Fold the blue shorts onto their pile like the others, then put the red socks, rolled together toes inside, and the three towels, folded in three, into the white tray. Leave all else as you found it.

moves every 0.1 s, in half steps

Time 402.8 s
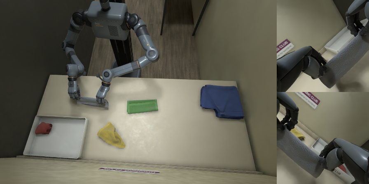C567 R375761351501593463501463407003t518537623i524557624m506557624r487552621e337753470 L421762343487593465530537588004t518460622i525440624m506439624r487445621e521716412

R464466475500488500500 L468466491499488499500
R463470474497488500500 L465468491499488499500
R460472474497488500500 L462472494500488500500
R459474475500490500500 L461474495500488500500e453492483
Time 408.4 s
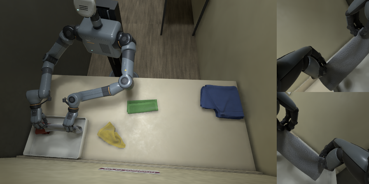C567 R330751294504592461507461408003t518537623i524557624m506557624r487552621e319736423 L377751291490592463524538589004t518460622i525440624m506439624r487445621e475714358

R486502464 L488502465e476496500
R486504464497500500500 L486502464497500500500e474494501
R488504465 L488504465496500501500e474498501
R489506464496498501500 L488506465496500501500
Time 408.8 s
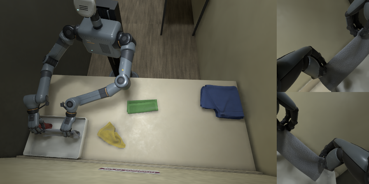C567 R327752286504591460507460409003t518537623i524557624m506557624r487552621e322733416 L374752283490592461524540588004t518460622i525440624m506439624r487445621e470713358

R489508464 L489506464496498501500
R488512465496500501500 L489510467496498501500
R492518470494500500500 L492518473494500503500
R494526476494500500500t500512496 L496524477494500503500
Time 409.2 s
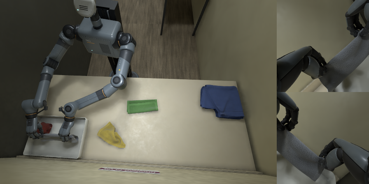C567 R325754279504590457509457410003t518538623i524557624m506557624r487552621e327731410 L371754275489590458523543587004t518460622i525440624m506439624r487445621e463715359

R498532483 L499532484496500501500
R499534490497500500500 L499536490496500501500
R500538494 L500538494
R499538496497500500500 L500538497497500500500
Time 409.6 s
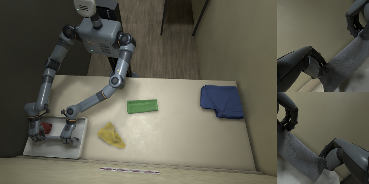C567 R324762276505589455509455411003t518538623i524557624m506557624r487552621e330732408 L371762272489589456522545586004t518460622i525440624m506439624r487445621e460719361

R500540497497500500500 L500540497497500500500
R500538500 L500538500e488514508
R501536510503500500500 L502536509503500500500e496510504
R500532518506500500500 L502532517506500500500e504508502
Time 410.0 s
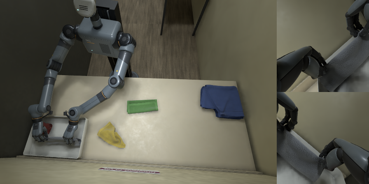C567 R324769276505589454509454412003t518538623i524557624m506557624r487552621e332734407 L371770272489589455522546586004t518460622i525440624m506439624r487445621e458723363

R501528526508500500500 L501528526509500498500
R503524530510500502500 L503522530510500496500
R503520530513500502500 L501520531513500496500
R501520531515500502500 L501520531516500497500
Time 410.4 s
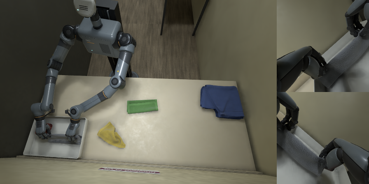C567 R325776282504592462509462408003t518538623i524557624m506557624r487552621e330737412 L372776279491592463523538589004t518460622i525440624m506439624r487445621e460724363

R504520531515500502500i499491497 L501522531516500497500
R504522531517500501500 L503522530516500497500
R501522528517500501500 L503522530516500497500
R501524528517500501500m500496499r500499500 L501522528516500497500
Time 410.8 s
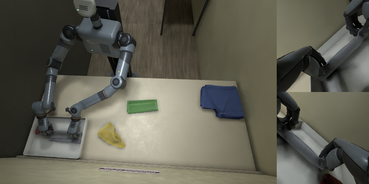C567 R325781289503596473509473404003t518537623i524556624m506557624r487552621e328738414 L372781286493596474524527593004t518461622i525441624m506439624r487445621e461725363

R503528527518500502500t500513495 L501526526517500495500
R501528526517498504500 L501526526517500495500m500504499
R502528523515498502500m500496498 L502528523514500495500
R502528520514500501500 L502530520513500496500
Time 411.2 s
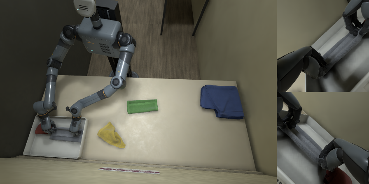C567 R326788295502599485510485402003t518537623i524556624m506556624r487551621e327739415 L372787292496599486525515596004t518461622i525441624m506440624r487445621e461726363

R501524516511500501500 L501524516511500498500m500504499
R502518511507500502500 L499516511507500499500i499508498
R503508506504500502500 L501508507t500489496
R500504503t501514495 L501504501r500501500
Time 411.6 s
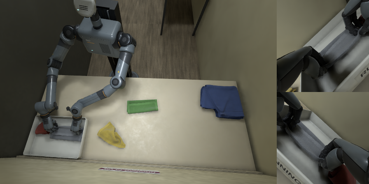C567 R326791298501600491510491401003t518537623i524556624m506556624r487551621e328739415 L373791295497600491525509596004t518462622i525441624m506440624r487445621e460727364

R500502500
Li499508497m500504499
hold
Rt500510497i500494498m500498499r500502500
Rt499501500i500501500m500503501r499507501 L501502499
R499500499t499495501i501506501m500506501r499508500 L501500499t500494498i500505498m500502499r500498500
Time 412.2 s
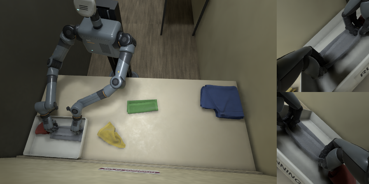C567 R326791298501600491510491401004t518536623i524556624m506557624r487554621e328739415 L373791295497600491525509596004t518462622i525442624m506441624r487446621e460727364

R499498499t499496500r499508500 Lt499502500i500499500m500499500r499494500
R500496500t499491500i501510500m500510500r499509500 L501498499t499511501i501492500m500493500r499491500
R500496500t499497500i500505500m500504500r500504500 Lt499507501i500496500m500496500
R500496500t500494500i501507500m500506500r499507500 L500496500t499512501i501490501m500491501r499491500
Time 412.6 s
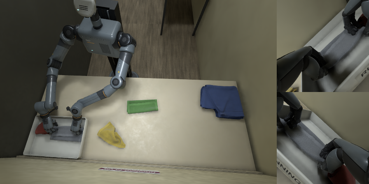C567 R326791298501600492510492401021t517528624i525565625m506566624r486564621e327739415 L373791294498600491525509596016t517469623i525437624m506436624r486438621e460727364

Rt500498500i500502500m500502500r500503500 Lt500504501i501494501m500495501r500495500
R501496499t500495500i500505500m500505500r499507500 L500496500t500506500i501490500m500491500r499493500
Rt500498500i500501500m500502500r500503500 Lt500501500i500498500m500498500r500498500
R500496500t500495500i500505500m500505500r500505500 L499496499t500505500i500497500m500496500r500495500
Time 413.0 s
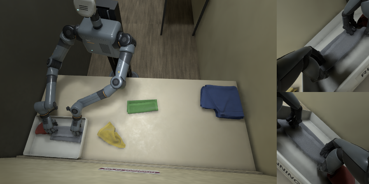C567 R326790298501600492510491401029t516525624i526570625m506570624r485570621e327739415 L373790294498600491525509596031t517476624i526428625m506429624r485430621e460727364

R500496500t500497500i500502500m500502500r500502500 Lt500503500m500499500
Rt500496500i500504500m500504500r500504500 Lt500504500i500498500m500497500r500496500
Rm500502500 L500498500
Le499492496
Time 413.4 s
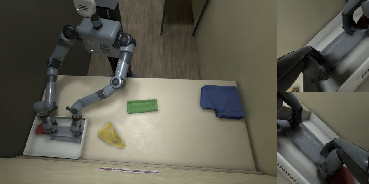C567 R326790298501600492510492401036t516521624i526574625m506574625r485574621e327739415 L373790294498600491525509596037t517479624i526427625m506426625r485426621e460727364

hold
hold
hold
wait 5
R500488500t500499500m500501500 L500488500t500501500i500499500r500499500
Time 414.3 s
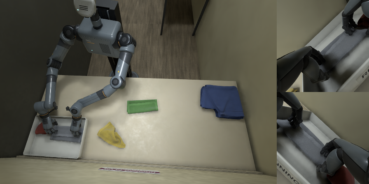C567 R326790298501600492510491401037t516520624i526574625m506574625r485574621e327739415 L373790294498600491525509596037t516480624i526426625m506426625r485426621e460726363

R500474500t500497500i500502500m500502500r500502500 L501474499t500502500i500498500m500499500r500498500
R499458499 L500460497m500498500
R501450499m500502500 L500450497t500502500i500498500
R501446499t500498500i500502500m500502500r500502500e484478503 L500446500t500502500i500498500m500498500r500498500
